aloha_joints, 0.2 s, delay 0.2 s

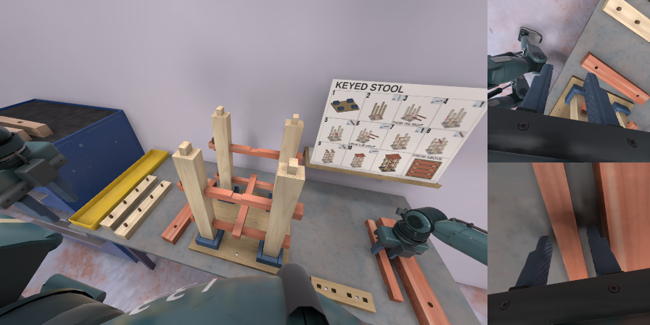R joints 55 58 -82 80 75 -66 25, 453 -385 26, -1 -1 -100, 0 -100 1, 42. L joints 78 120 -61 136 -72 99 123, 201 429 349, 0 1 -100, 97 24 0, 37. Torso joints 393. Base. Head 15 41. Camera 111 22 629, 73 20 -65, 26 -97 0
[1.369, 2.091, -1.062, 2.377, -1.264, 1.730, 2.151, 0.34, 0.959, 1.005, -1.438, 1.400, 1.302, -1.151, 0.431, 0.38, 0.393, 0.000, 0.000, 0.000, 0.260, 0.708]

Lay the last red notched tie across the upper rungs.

[1.369, 2.091, -1.062, 2.378, -1.264, 1.730, 2.151, 0.34, 0.942, 0.990, -1.440, 1.375, 1.295, -1.127, 0.425, 0.38, 0.393, 0.000, 0.000, 0.000, 0.259, 0.708]
